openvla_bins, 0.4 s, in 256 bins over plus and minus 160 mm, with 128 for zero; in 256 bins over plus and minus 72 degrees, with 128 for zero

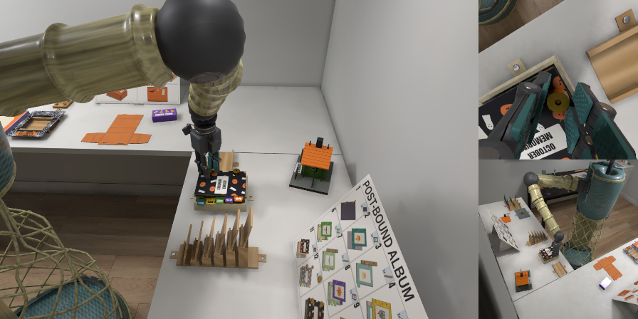R -99 28 1032, 1 78 63, 75 -42 51, 28. Base. Camera 1603, -1 -78 -63

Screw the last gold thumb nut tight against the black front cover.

128 128 128 128 147 143 38 128 128 128
